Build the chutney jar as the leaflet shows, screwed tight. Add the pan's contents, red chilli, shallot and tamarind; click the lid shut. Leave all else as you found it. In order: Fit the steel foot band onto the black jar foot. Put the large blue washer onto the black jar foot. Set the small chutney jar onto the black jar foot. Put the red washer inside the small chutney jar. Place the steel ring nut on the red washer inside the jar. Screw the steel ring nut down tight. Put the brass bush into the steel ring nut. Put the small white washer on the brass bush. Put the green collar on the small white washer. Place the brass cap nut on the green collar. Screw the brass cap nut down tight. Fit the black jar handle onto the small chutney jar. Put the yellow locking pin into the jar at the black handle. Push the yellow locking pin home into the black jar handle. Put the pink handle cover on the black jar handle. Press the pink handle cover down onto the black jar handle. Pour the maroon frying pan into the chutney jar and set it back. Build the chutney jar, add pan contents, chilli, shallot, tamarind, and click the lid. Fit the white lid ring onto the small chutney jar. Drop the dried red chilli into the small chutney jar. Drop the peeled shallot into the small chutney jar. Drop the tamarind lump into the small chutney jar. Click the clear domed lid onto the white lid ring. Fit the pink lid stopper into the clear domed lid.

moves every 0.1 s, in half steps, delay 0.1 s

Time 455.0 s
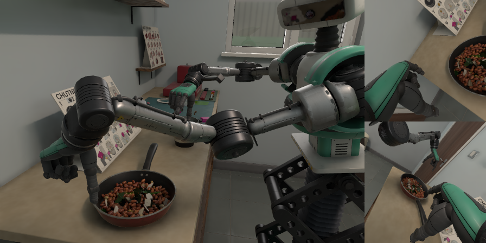C519 R502569457484594469458466416072t515488623i516606624m506543574r490540566l479539559e578539552 L452574355500600502578501437060t515504624i515402625m507457574r490460566l479460560e529555383

B500538499
B501531499
B501523500
B500515500
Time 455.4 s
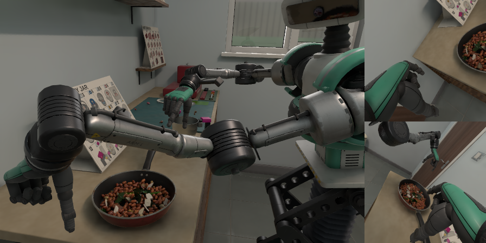C519 R499569441484594470458466416072t515488623i516606624m506543574r490540566l479539559e575539536 L448574338500600502578501437060t515504624i515402625m507457574r490460566l479460560e526555367

hold
hold
L502496504
hold
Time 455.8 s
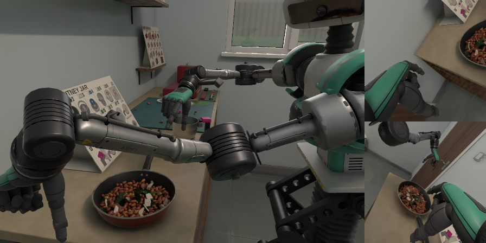C519 R498569437484594469458466416072t515488623i516606624m506543574r490540566l479539559e574539532 L448574335500600502578501437060t515504624i515402625m507457574r490460566l479460560e525555363

hold
hold
hold
hold
